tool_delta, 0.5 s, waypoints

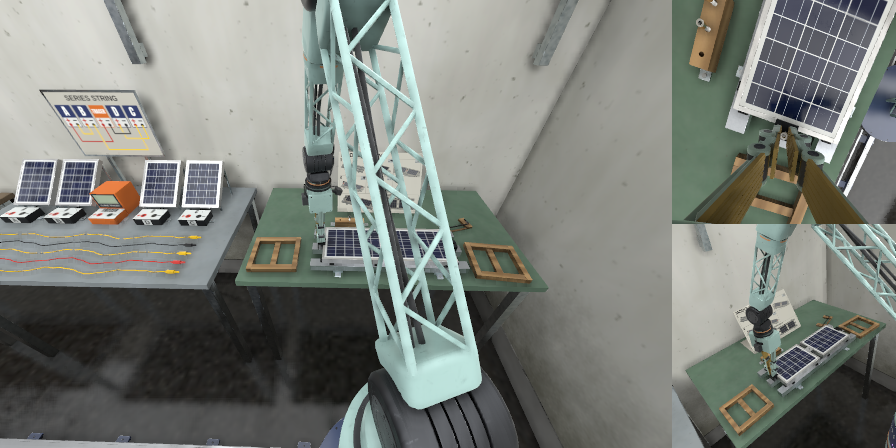R -63 685 738, -1 100 1, 18 1 -98, 10. Base. Camera 1605, 0 64 76, 100 0 0

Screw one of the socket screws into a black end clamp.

R500499500501501592491 B500500500
